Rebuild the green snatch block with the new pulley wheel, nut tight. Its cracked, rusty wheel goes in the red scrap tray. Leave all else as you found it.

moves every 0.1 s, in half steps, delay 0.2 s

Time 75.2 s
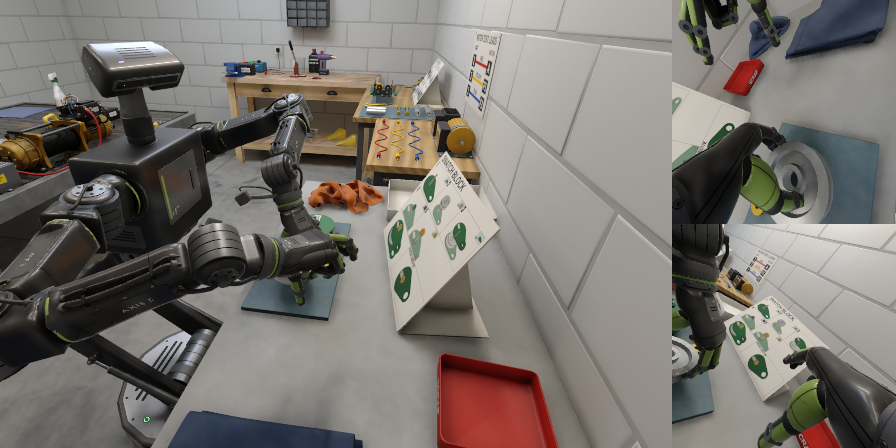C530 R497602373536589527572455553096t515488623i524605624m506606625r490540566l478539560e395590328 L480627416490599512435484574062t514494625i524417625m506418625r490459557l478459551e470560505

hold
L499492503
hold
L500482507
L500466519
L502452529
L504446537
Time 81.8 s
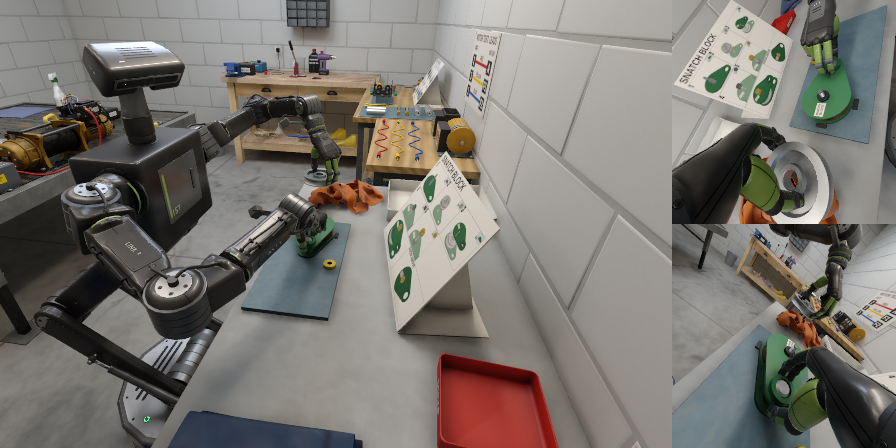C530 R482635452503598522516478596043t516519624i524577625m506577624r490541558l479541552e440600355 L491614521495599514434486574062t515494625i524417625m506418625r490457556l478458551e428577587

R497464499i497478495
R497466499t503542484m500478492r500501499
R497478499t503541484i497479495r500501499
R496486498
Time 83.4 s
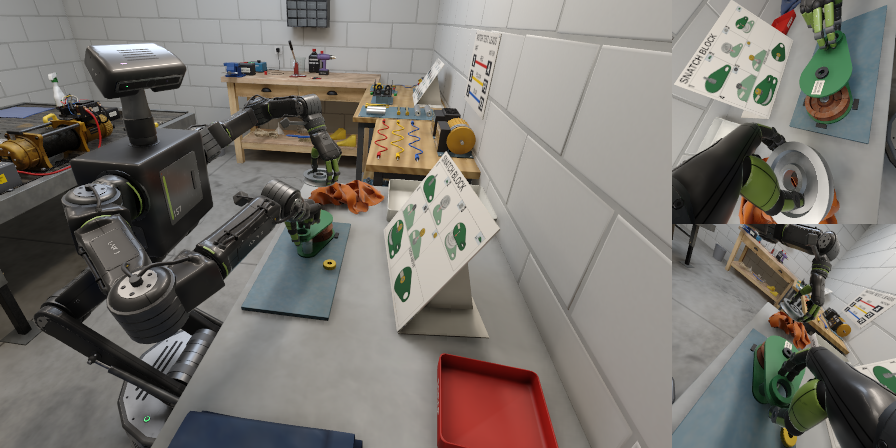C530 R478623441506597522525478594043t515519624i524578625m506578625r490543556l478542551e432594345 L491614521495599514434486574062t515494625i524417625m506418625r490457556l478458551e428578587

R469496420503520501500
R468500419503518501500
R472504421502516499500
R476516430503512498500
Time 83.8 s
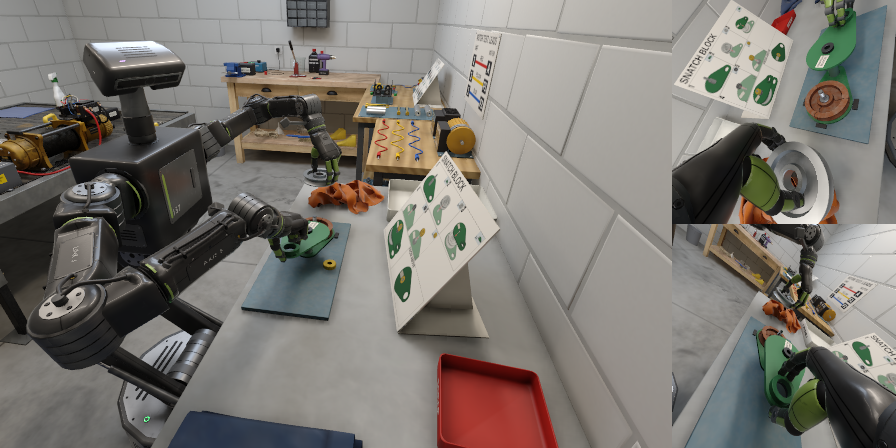C530 R472623423509597521539478589043t515519624i524578625m506578625r490543556l478542551e414593334 L491614521495599514434486574062t515494625i524417625m506418625r490457556l478458551e428577587

R477526441503510498500
R480536449
R484540456502504499500
R485540460
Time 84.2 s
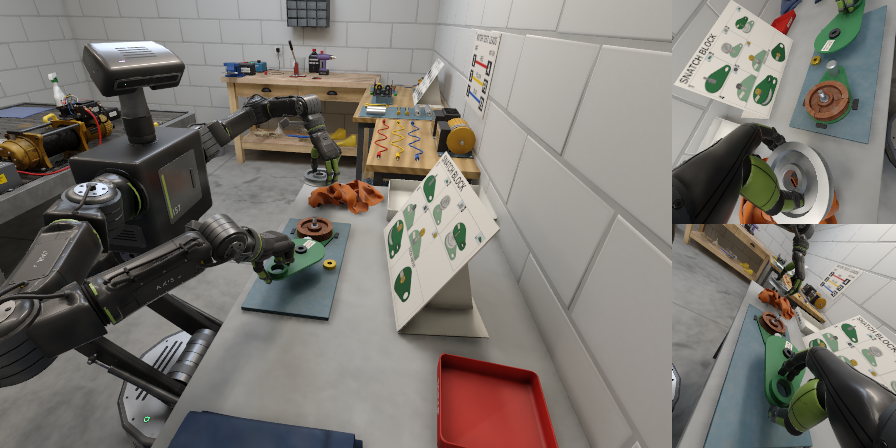C530 R467627408511597520548477585043t516519624i524578625m506578625r490543556l478542551e397593328 L491614521495599514434486574062t515494625i524417625m506418625r490457556l478458551e428577587

R485536465503502498500
R490528476503502498500
R493518488
R496514498
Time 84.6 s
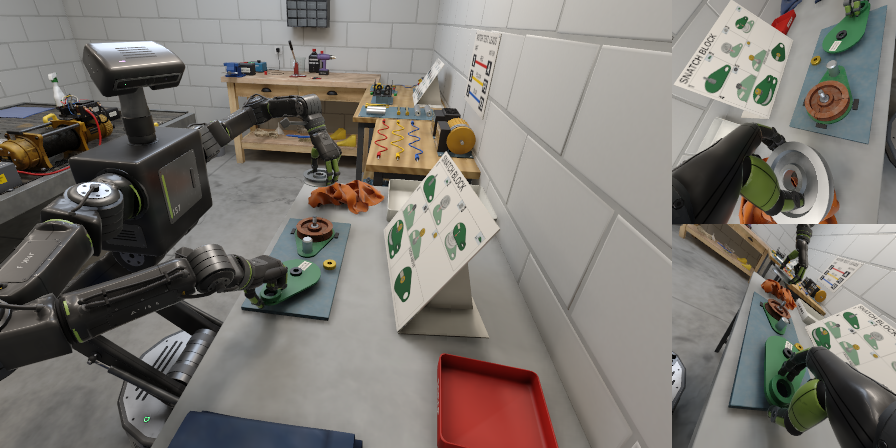C530 R464637399511598519550478584043t516519624i524578625m506578625r490543556l478542551e387593327 L491614521495599514434486574062t515494625i524417625m506418625r490457556l478458551e428577587

R498512501
R498506501503500498500
hold
hold
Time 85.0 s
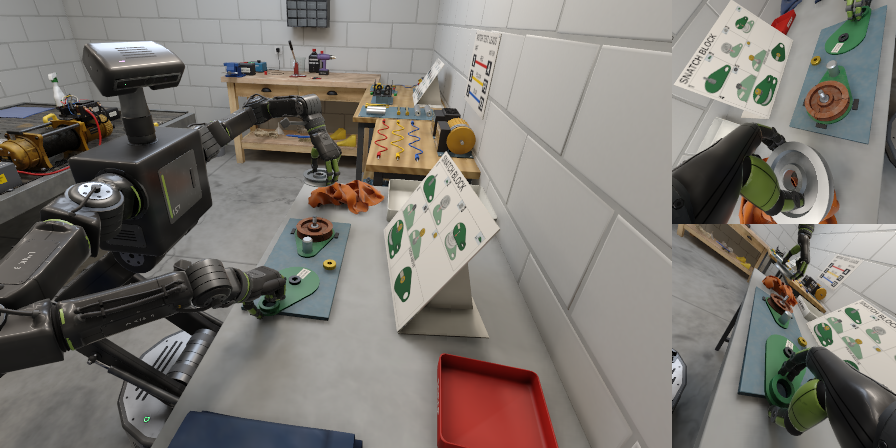C530 R464641398512597519551477583043t516519624i524577625m506578625r490543556l478542551e386594327 L491614521495599514434486574062t515494625i524417625m506418625r490457556l478458551e428577587

R497504499498500501500t502531491i498484497m500482494
R497502499t500511498i499494499m500494498
Rt500499500i500501500m500501500
Rt500497500i500503500m500503500
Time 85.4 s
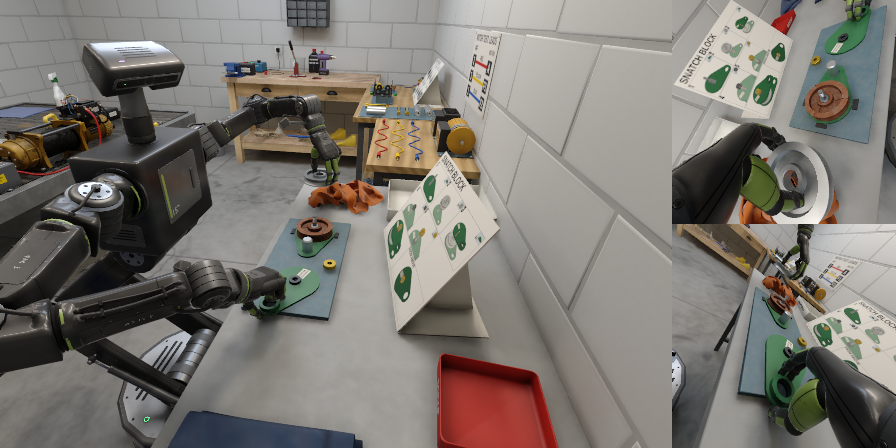C530 R464641398512597519551478583043t516519624i524578625m506578625r490543556l478542551e386594327 L491614521495599514434486574062t515494625i524417625m506418625r490457556l478458551e428577587

Rt500496499i500505500m500505500
Rt500486499i500512500m500512500r500500503l500499504
Rt500489500i500513500m500513500r500499503l500499503
Rt500494501i500505500m501510500r500498507l501498505
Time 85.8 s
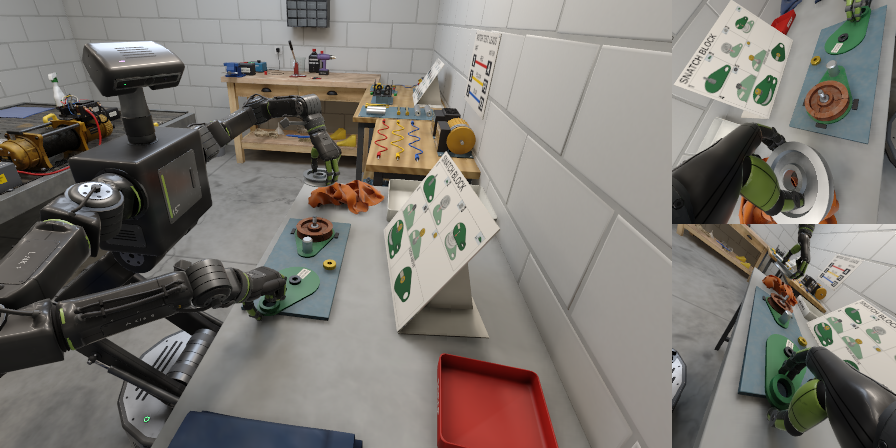C530 R464642398512597519551478583049t515516624i524580625m506581625r490543556l478542551e386594327 L491614521495599514434486574062t515494625i524417625m506418625r490457556l478458551e428577587

Ri500496500m501498500r500499504l500500503
R497500499m500493500r500500504l500500503
Rr500500502l500500502
Rr500500502
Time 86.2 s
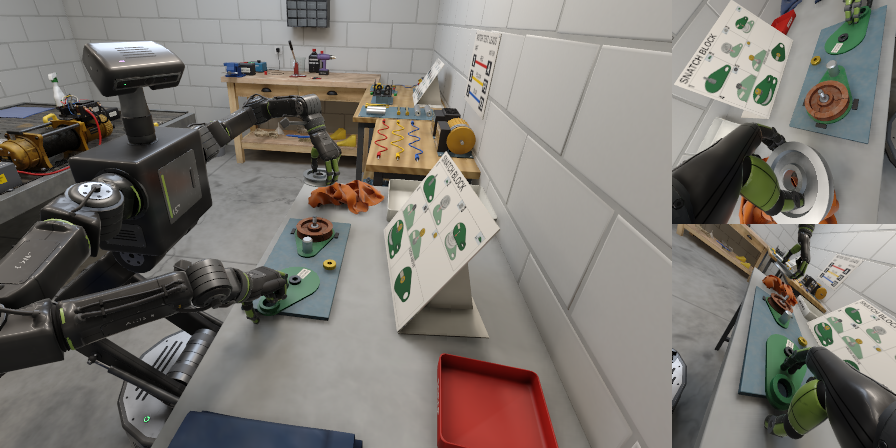C530 R464642398512597519551478583070t515508624i524591625m506594625r490541561l479540555e386594327 L491614521495599514434486574062t515494625i524417625m506418625r490457556l478458551e428577587

Rt499498500r500500502l500500501
Rl500500501
Rr500499501
Rr500499501
R499496498t500491499i500506500m500506500l501500501 Lm500525493
R499476498t500489499i500507500m500507500
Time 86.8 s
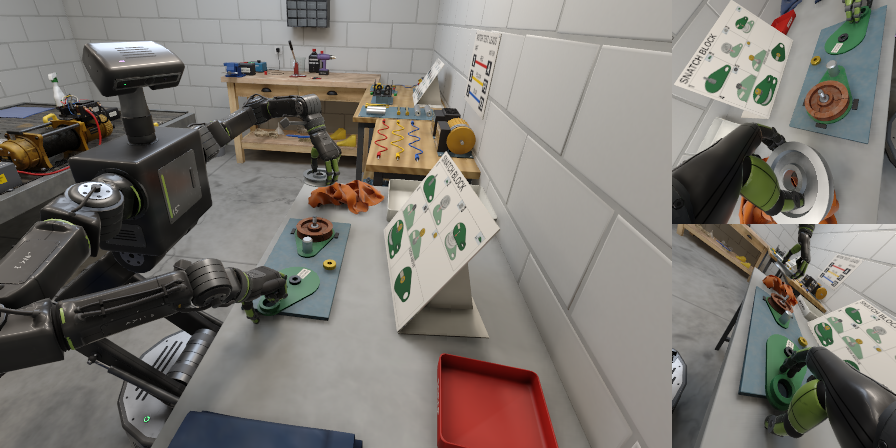C530 R464642398512598519551478583064t515508625i524587625m506587625r490540566l478540559e386594327 L491614521495599514434486574062t515494625i524417625m506418625r490457556l478458551e428577587

R499450503l501499501
R503430520498502501500t500498500
R510424539497504502500t500501500e544486503
R520446566493508504500t500502501
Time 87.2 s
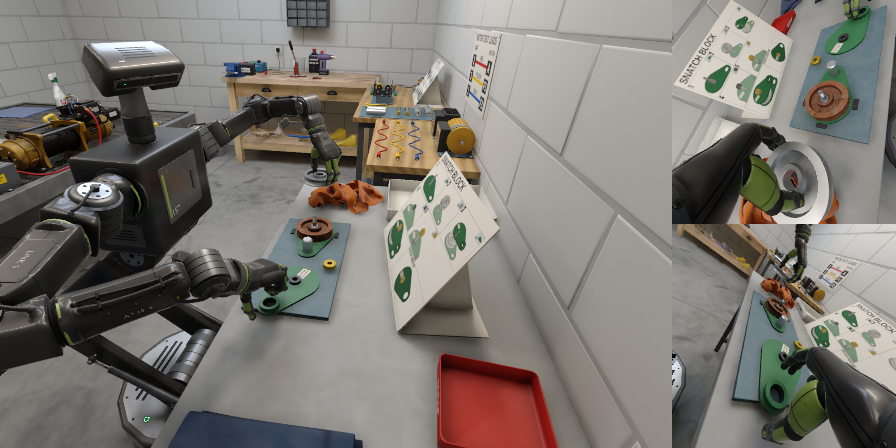C530 R464635398512598519551478583080t515498624i524593625m506593625r490540566l479539560e386593327 L491614521495599514434486574062t515494625i524417625m506418625r490457556l478458551e428577587

R528474586493510507500
R530488597493510507500
R531488599493512507500
R529488600493512507500
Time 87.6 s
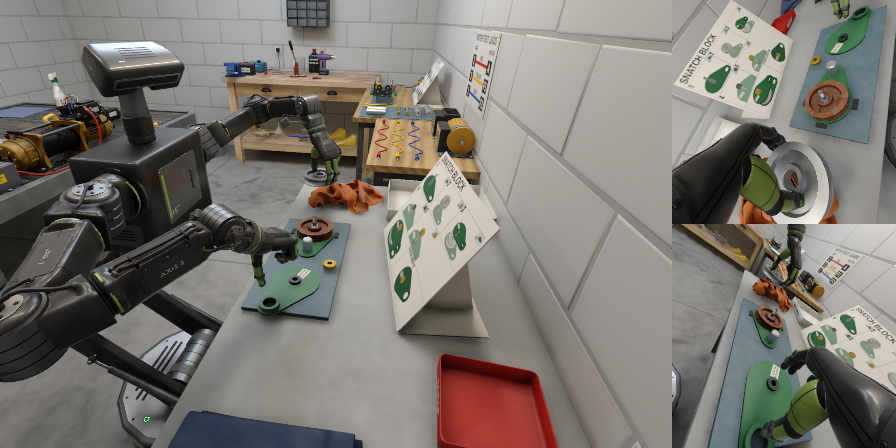C530 R469626414508599514556484581079t515499625i524593625m506594625r490540566l479539560e401591330 L491614521495599514434486574062t515494625i524417625m506418625r490457556l478458551e428577587

R530490597493512507500
R528494598493510507500
R528496598493510507500
R528500598493510507500e587476594
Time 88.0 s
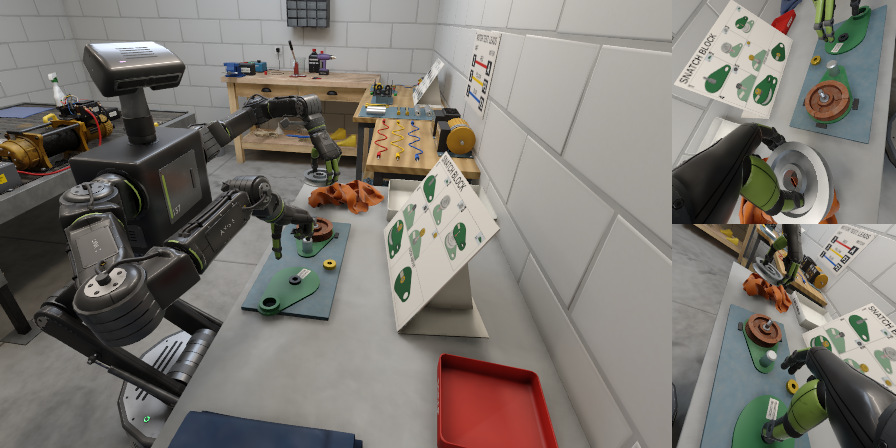C530 R476624435503600506563493577079t515500625i524593625m506594625r490540566l479539560e427590342 L491614521495599514434486574062t515494625i524417625m506418625r490457556l478458551e428577587

R527504596493510504500
R526506595492510505500
R525506597492510505500
R527506596492510505500
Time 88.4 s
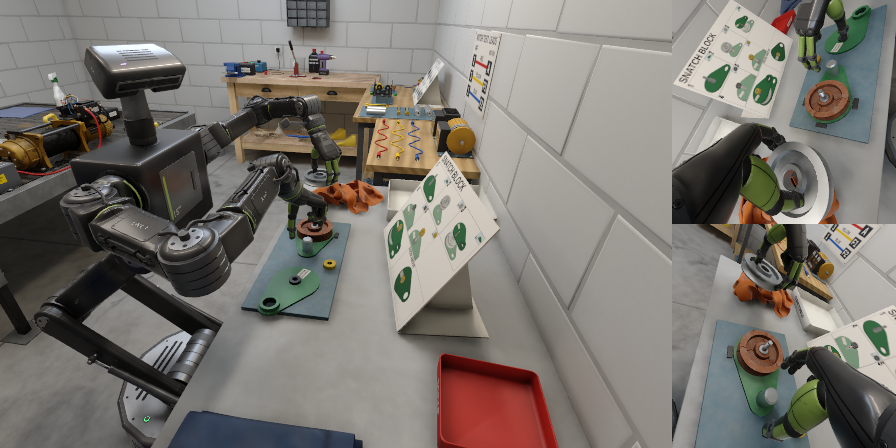C530 R482625456498600500569502573079t515500625i524593625m506594625r490540566l479539560e447585362 L491614522495599514434486574062t515494625i524417625m506418625r490457556l478458551e428578587

R524506591494508506500
R518506571496506505500
R512504549497506502500
R505500523
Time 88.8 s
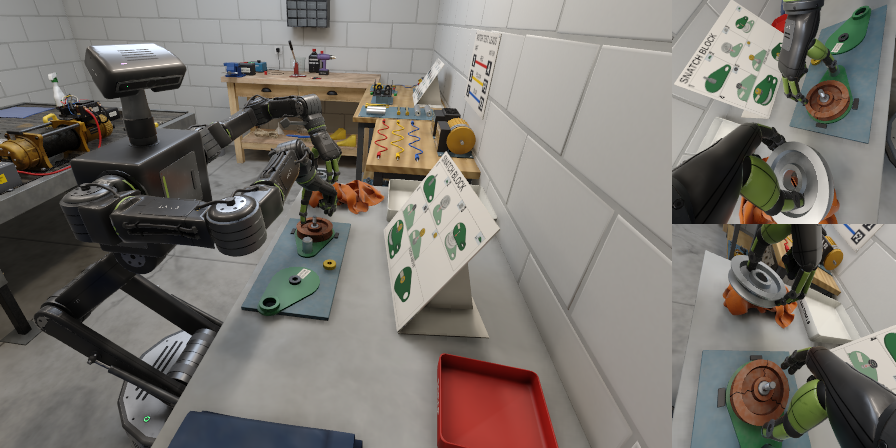C530 R488627474493600494573509568079t515500625i524593625m506594625r490540566l479539560e457583386 L491614522495599514434486574062t515494625i524417625m506418625r490457556l478458551e428578587

R499498506500500500500
hold
hold
hold
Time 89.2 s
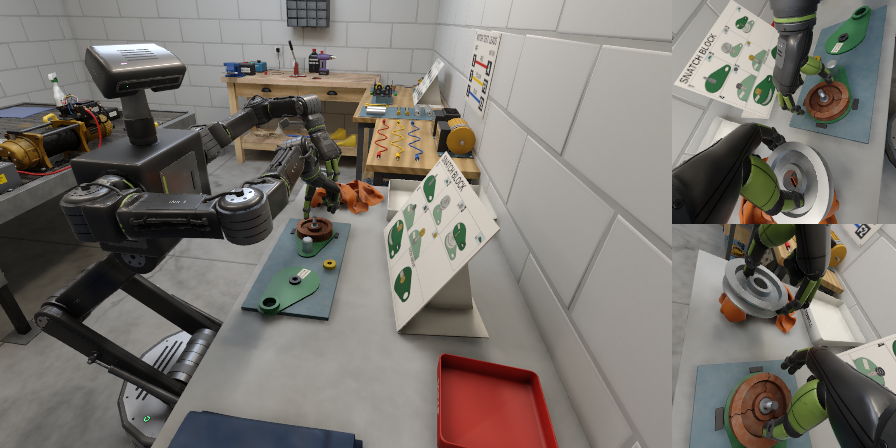C530 R490628481491599492574512566079t515500625i524593625m506594625r490540566l479539560e459583394 L491614521495599514434486574062t515494625i524417625m506418625r490457556l478458551e428578587

R499514498
R499530498
R499536498
R497532499
R497528499
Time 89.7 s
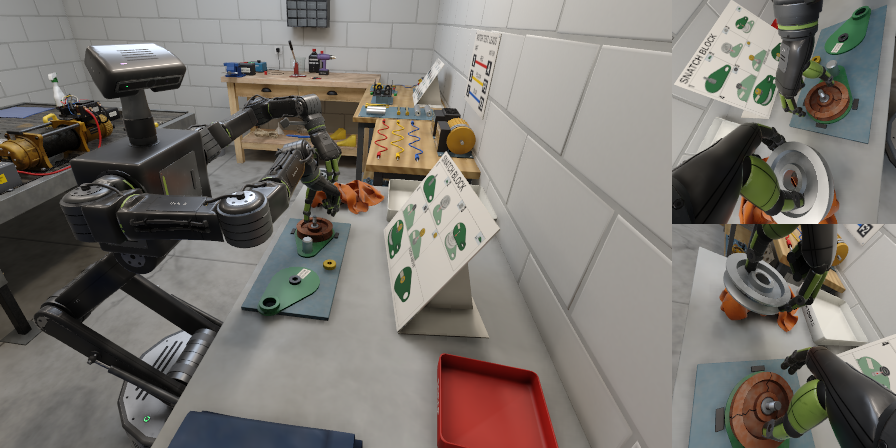C530 R490631481491599492574512566079t515500625i524593625m506594625r490540566l479539560e459585394 L491614521495599514434486574062t515494625i524417625m506418625r490457556l478458551e428578587

R497522499
R498512497
hold
hold
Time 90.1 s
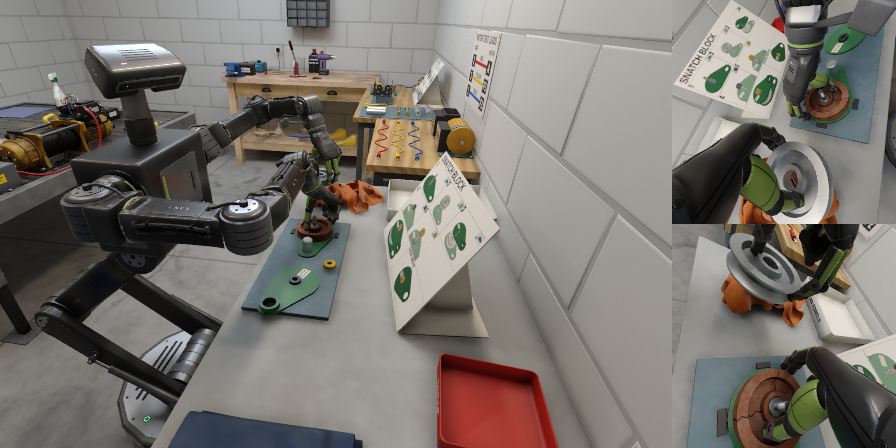C530 R490638481491599492574512566079t515499625i524593625m506594625r490540566l479539560e459589394 L491614521495599514434486574062t515494625i524417625m506418625r490457556l478458551e428578587

Rt500501499
Rt500504499i500495500m500495500
R495500496
R492500495t500501500i500495500m500495500
R492500495i500495500m500495500
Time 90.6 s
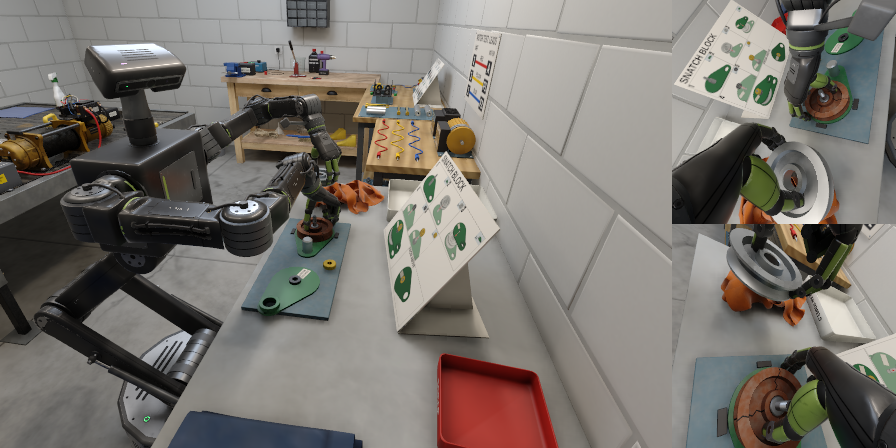C530 R490638481491599492574512566078t515499624i524592625m506592625r490540566l479539560e459589394 L491614521495599514434486574062t515494625i524417625m506418625r490457556l478458551e428578587

R494502494i500495500m500495500
Ri500495500m500495500
Rt500504501i500499500m500499500
Rt501525499i499490499m500490498r500501498l500500498
Rt503547492i498479497m500480495r500500497l500500497
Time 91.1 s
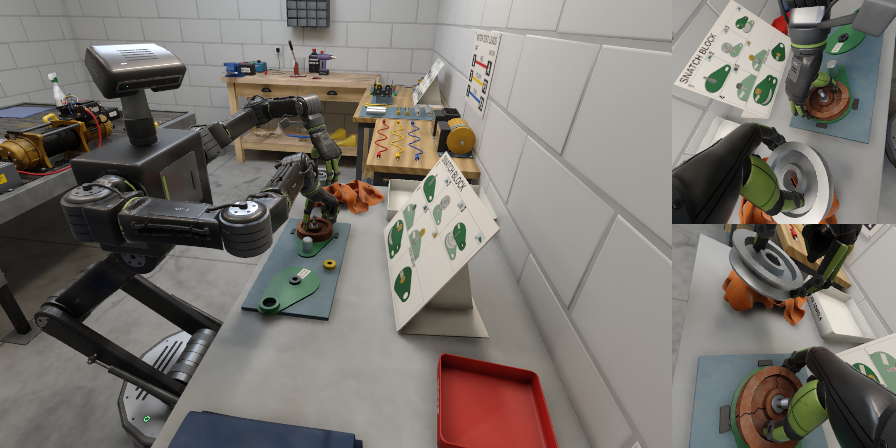C530 R489638480491599492574512566069t515501624i524585625m506586625r490540566l479539560e459589393 L491614522495599514434486574062t515494625i524417625m506418625r490457556l478458551e428578587

Rt505560483i498472495m500472492r500500497
R497504495501502497500i498471495r500500497l501501497
Rt505557481i497469494m499471492r500500497
R496502498t505557481r500500497l501501498
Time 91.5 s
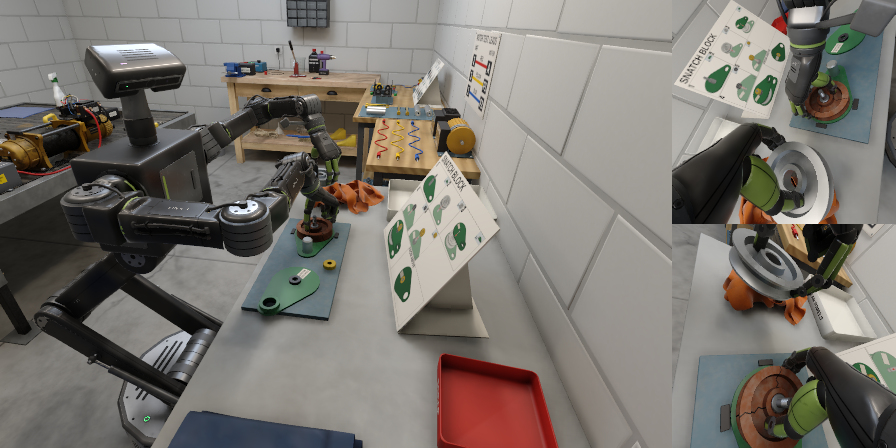C530 R489638480490599491574513566062t515506624i524584625m506584625r490540563l479539557e459589394 L491614521495599514434486574062t515494625i524417625m506418625r490457556l478458551e428578587

R496492498502500499500r500500497l500500498
R498478497499500503500
R498458497i497468493r500501497l500500498 Lt504445483i496531493
R496440498500500500500
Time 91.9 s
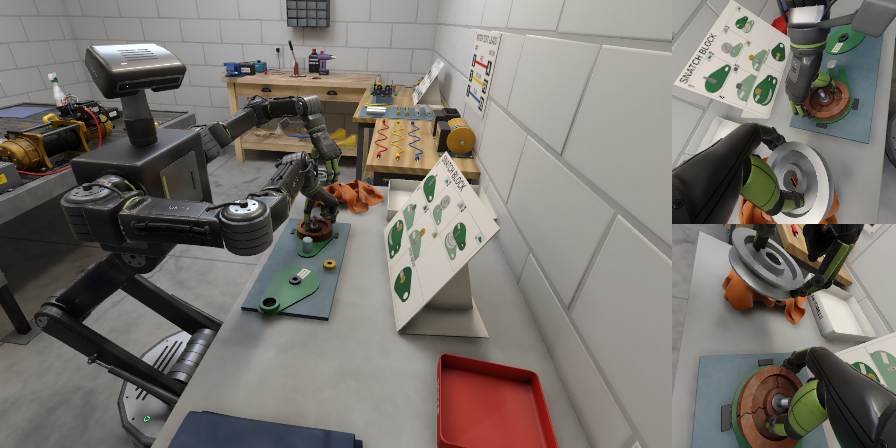C530 R489638480490599491574514565062t515507624i524584625m506584625r490540559l479540554e459589394 L491614521495599514434486574062t515494625i524417625m506418625r490457556l478458551e428578587

R494434499e499458510
R496434500498498501500r499501499l500501499
R497440499
R497452499
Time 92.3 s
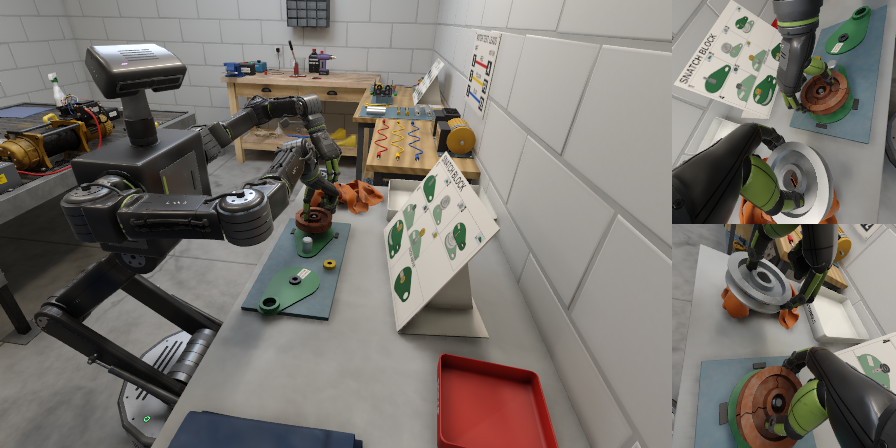C530 R489628480489599490574515565062t515507625i524583625m506584625r490541557l479540552e459583394 L491614521495599514434486574062t515494625i523417625m505418625r490457556l478458551e428578587

R499472498r500501499l500501499
R497486499
hold
hold
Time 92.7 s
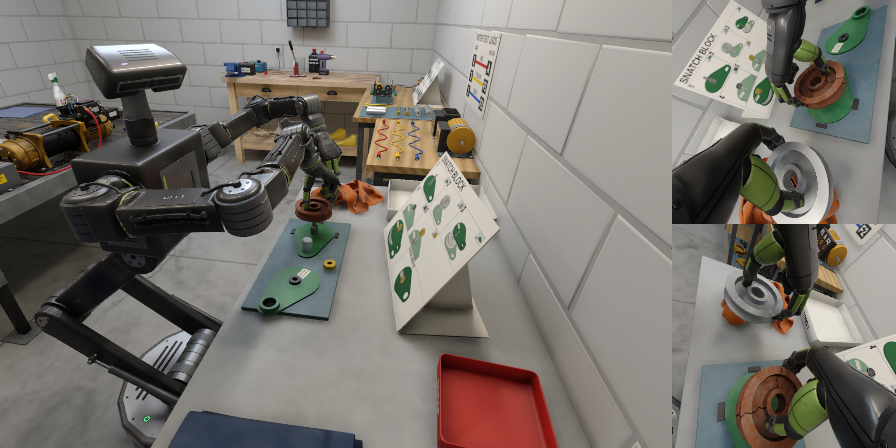C530 R489621480489599490574515566062t515507625i524583625m506584625r490542556l478542551e459579395 L491614521495599514434486574062t515494625i523417625m505418625r490457556l478458551e428578587

hold
R507484477498500501500 L496494472
R516478454498502501500 L495496442
R522476425500506500500 L492498415
R521480405500510500500 L494500403
R518486392499514498500e476500423 L492500397502500499500e562464452
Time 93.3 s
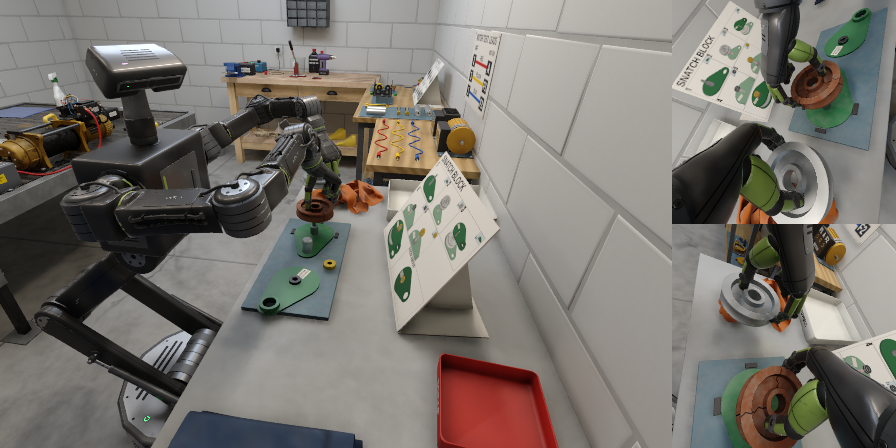C530 R491619476489599489574516565062t515507625i524583625m506584625r490542556l478542551e458578392 L491614516495599514434486574062t515494625i522417625m505418625r490457556l478458551e432576585

R513490393497516499500e471498424 L492500399e563462442
R512492391497518499500e468500426 L493500401502500499500t503445483e561464439
R513490393497518499500e465502428 L492502404e559468432
R514492390497518499500e459504431 L494506414e551474435
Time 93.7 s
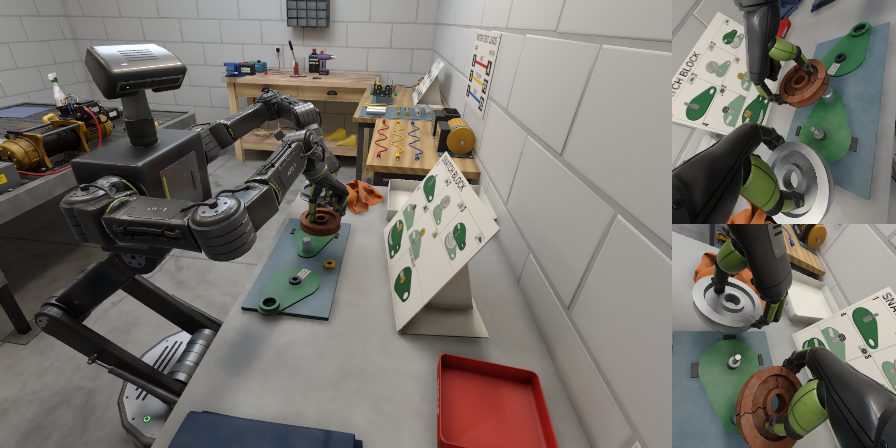C530 R495618454488599491580515558062t515507625i524583625m506584625r490542556l478542551e453579375 L490616494496599515434486574062t515494625i522417625m505418625r490457556l478458551e445569574

R512492391497518499500e457504435 L494512433e540486447
R512492391497518499500e456504440 L494520464e524502471
R512490391497518499500e456504445 L496528490e513512490
R512490391497518499500e455504450 L497528502e506512499
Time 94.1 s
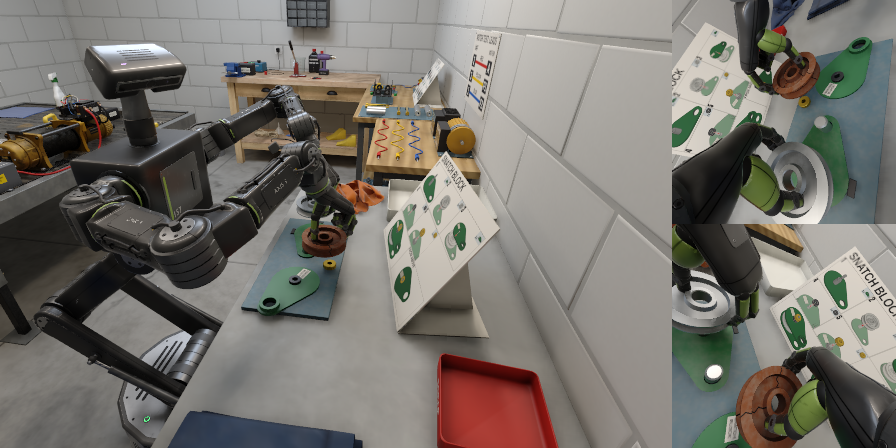C530 R499618430488599491587515546062t515507625i524583625m506584625r490542556l478542551e444580360 L490619476496599515434486574062t514494625i522417625m505418625r490457556l478458551e456564561

R512490394497518499500e456504456 L497522502e504510500
R512492391498518501500e460504462 L498508501e503506498
R513492393498518501500e461504468 Le502500499
R513492393497518499500e463502471 L497492499
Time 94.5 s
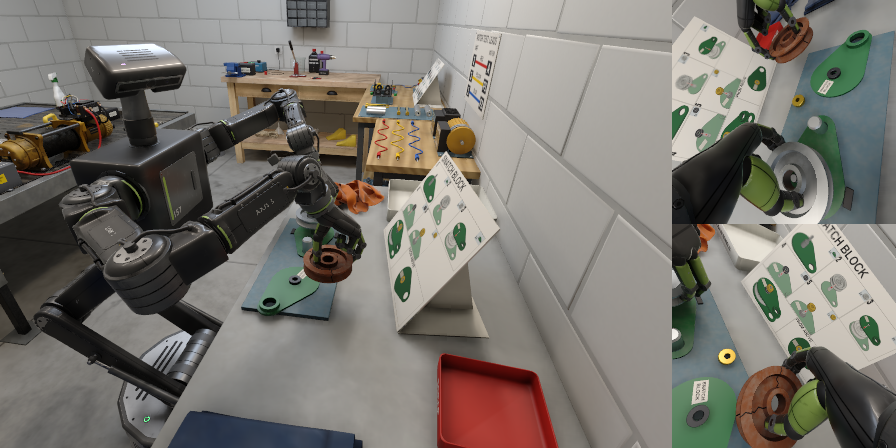C530 R501618410488599492592514535062t515507625i524583625m506584625r490542556l478542551e434582348 L489626475496599515434486574062t514494625i522417625m505418625r490457556l478458551e458567560

R513492393497518499500e469504477
R513490393497518499500e471502480
R512492394498518501500e476504484
R512492394498518501500e478500488
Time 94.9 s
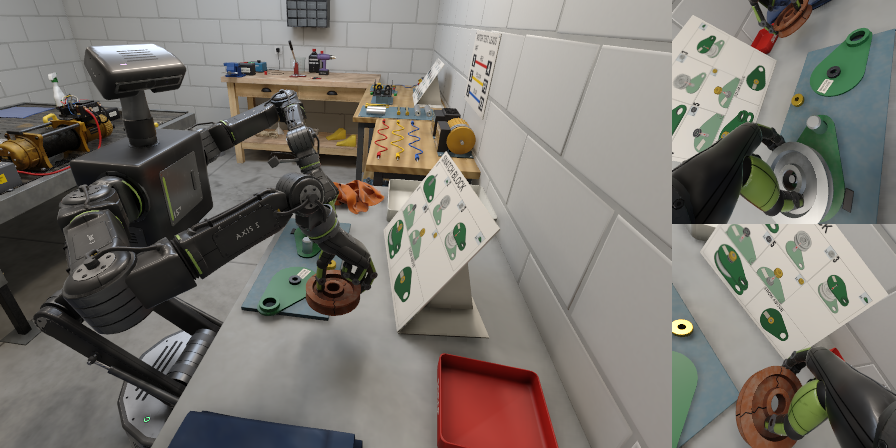C530 R505618383487599493597514521062t515507625i524583625m506584625r490542556l478542551e426583341 L489627475496599515434486574062t514494625i522417625m505418625r490457556l478458551e458567560

R512492394497518499500e486496492
R513490396497518499500e493500497
R514490397497516499500
R513490396497518499500
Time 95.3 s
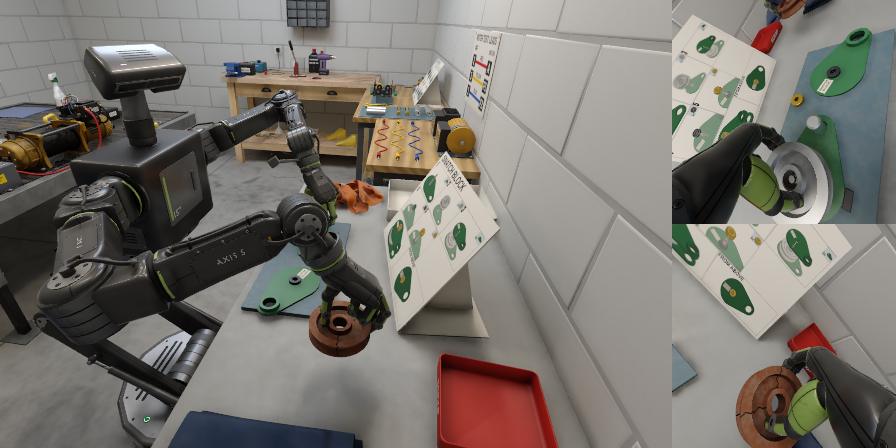C530 R508618359486599494599514507062t515507625i524583625m506584625r490542556l478542551e421583338 L489627475496599515434486574062t514494625i522417625m505418625r490457556l478458551e458567560

R513492396497518499500
R511492401498516501500e520488513
R511492411498514501500
R509490431497512499500
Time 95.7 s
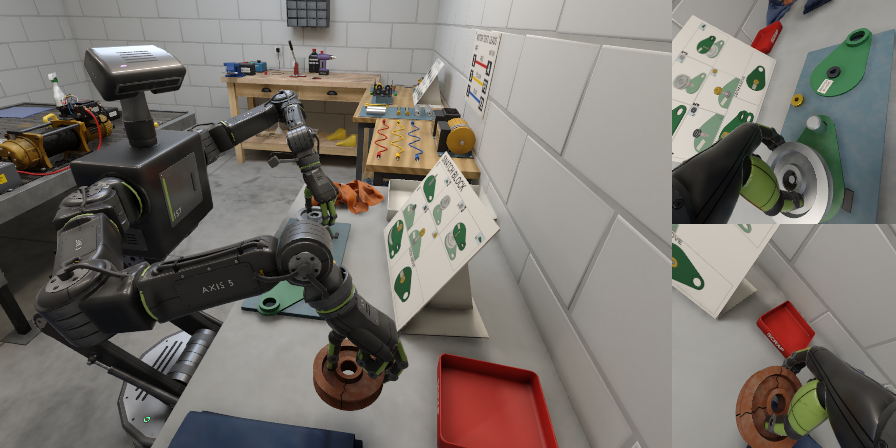C530 R511618338486599494599513495062t515507625i524583625m506584625r490542556l478542551e421584338 L489627475496599515434486574062t514494625i522417625m505418625r490457556l478458551e458567560

R507490451497510499500
R502490477
hold
R496490505
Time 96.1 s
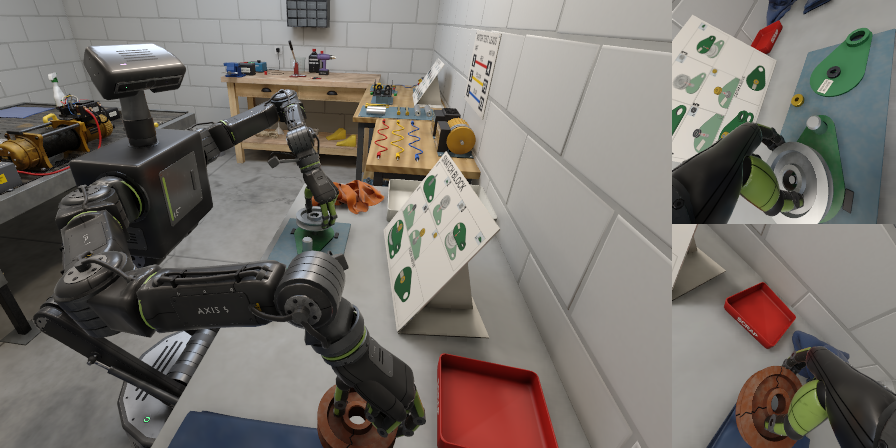C530 R514618318486599495598513484062t515507625i524583625m506584625r490542556l478542551e426582341 L489627475496599515434486574062t514494625i522417625m505418625r490457556l478458551e458567560

hold
R498490504
hold
L499494506
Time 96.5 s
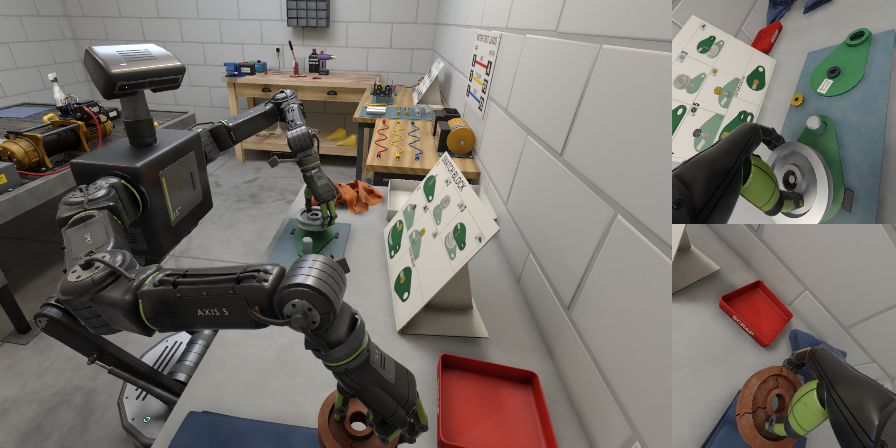C530 R514618317486599495598513483062t515507625i524583625m506584625r490542556l478542551e426582341 L489627475496599515434486574062t514494625i522417625m505418625r490457556l478458551e458567560

hold
hold
L498492504
Lt502445483i498531493
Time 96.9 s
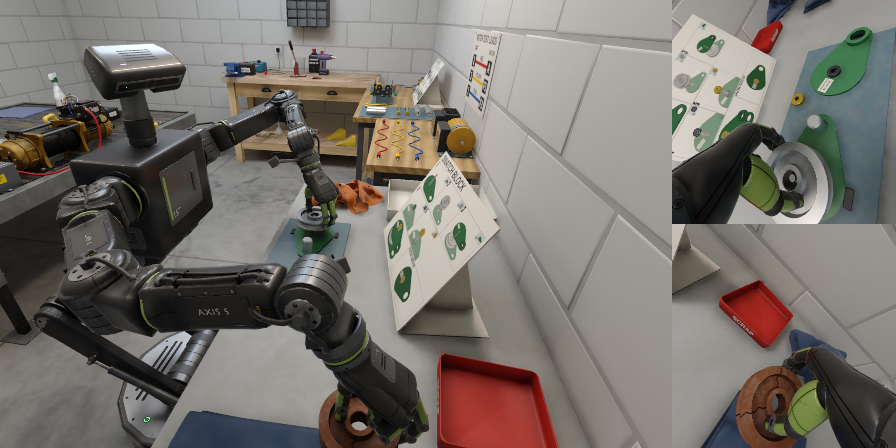C530 R514618317486599494598513483062t515507625i524583625m506584625r490542556l478542551e426582341 L489627475496599515434486574062t514494625i522417625m505418625r490457556l478458551e458567561

hold
R498490504501500502500 L496496500502500499500
L494504499
L493512497503500498500
R495490503 L496514500t507445483m501526493
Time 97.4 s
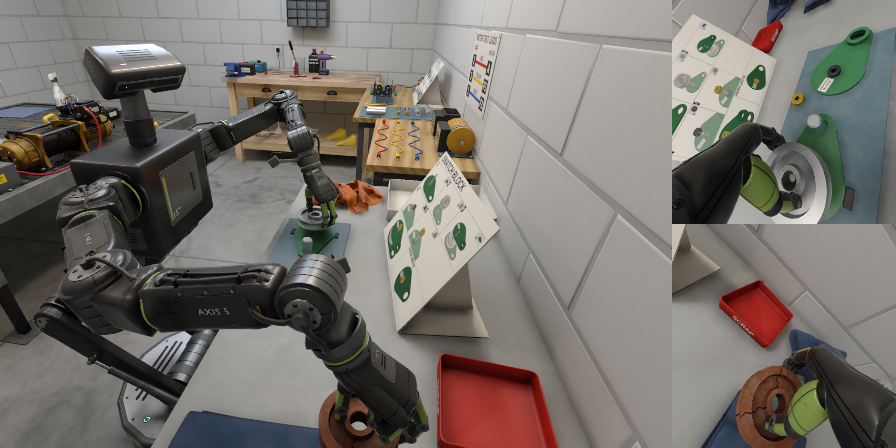C530 R514618317485599495598513483062t515507625i524583625m506584625r490542556l478542551e426582342 L489627475496599515434486574062t511494624i523417625m506417625r490457556l478458551e458567561

L497510502
hold
L498498504
hold
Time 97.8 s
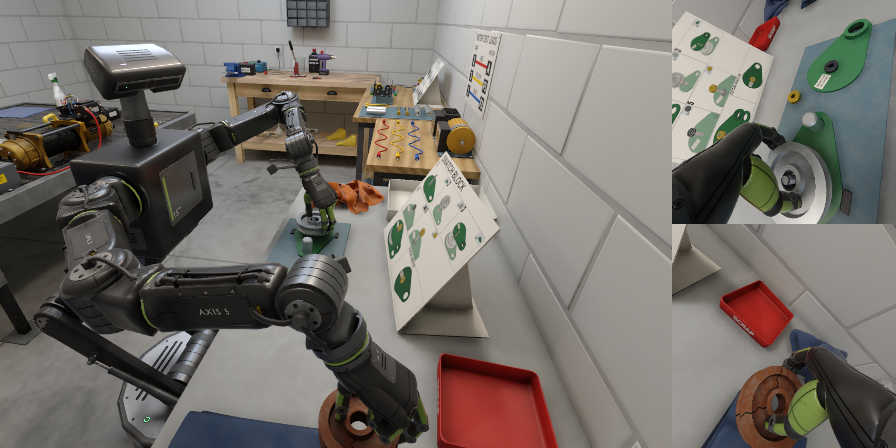C530 R514618317485599495598514484062t515507625i524583625m506584625r490542556l478542551e426582342 L489631475497599516434486574062t512494624i524417625m507417626r490457556l478458551e459568560

Lt507445483
L497498502
L497508502
L497516502
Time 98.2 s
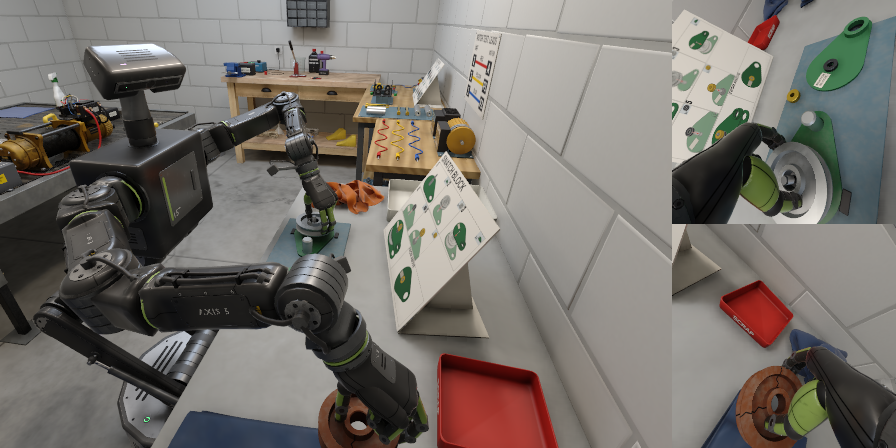C530 R514618317485599495598514483062t515507625i524583625m506584625r490542556l478542551e426582342 L489632475497599516434486574062t512494624i524417625m507417626r490457556l478458551e459569560

L497516502
L498510501t507445483m499526493
hold
hold
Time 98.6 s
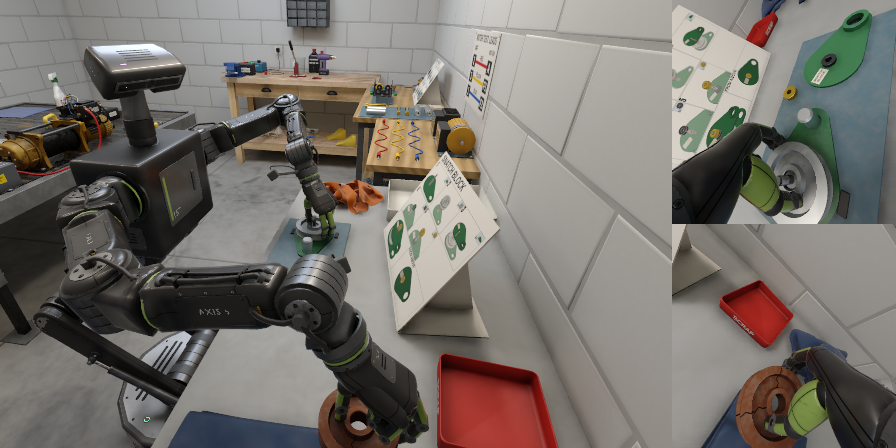C530 R514618317485599495598514484062t515507625i524583625m506584625r490542556l478542551e426582342 L489636475497599516434486574062t513494625i524417625m507417626r490457556l478458551e460571559

hold
Lt505454490i497525496m500521496
L500500500500500500500t501482499i499510499m500508499
Lt499501500i500499500m500499500
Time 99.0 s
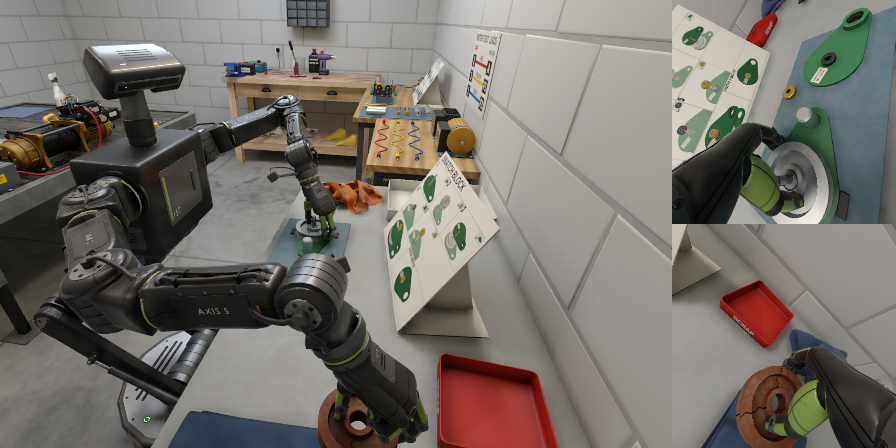C530 R514618317485599495598514484062t515507625i524583625m506584625r490542556l478542551e426582342 L489636475498599516434486574062t515495625i523417625m506418625r490457556l478458551e460571559

L500498500t499502499i500497500m500496500
L502498499t499503499i500495500m500494500
L501496497t500511499i500485500m500484500r500501504l500501501
Lt500507500i500490500m500488500l501502505
